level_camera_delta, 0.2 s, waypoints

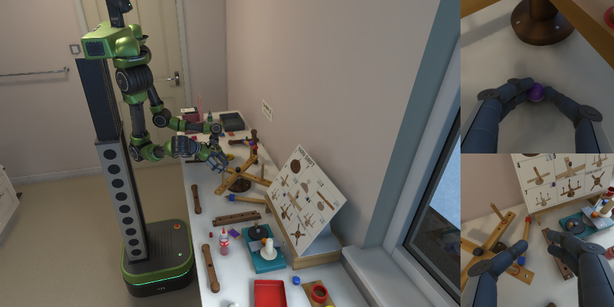R -43 724 1102, 76 64 -6, -8 1 -100, 27, tips 0 -22 145, 12 22 147, -12 22 146. L -58 974 1469, 46 73 -50, -85 21 -48, 15, tips 0 16 144, 12 -13 146, -12 -19 146. Base. Camera 996, -1 51 86, 100 2 0

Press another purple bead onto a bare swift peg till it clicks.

R500500500500500500499t500500500i500500500m500500500 L500485500500500500485t500480491i500517492m500516494 B500500500
